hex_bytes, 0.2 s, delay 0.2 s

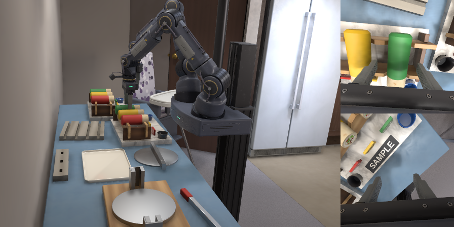R -192 419 1977, 0 100 0, 45 0 89, 65. L -190 460 1655, -1 100 -1, -31 0 95, 80. Base. Camera 590, 2 29 96, 100 -6 0

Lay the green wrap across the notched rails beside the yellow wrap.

80080080080080080068B79C7225DA800800800453800800800
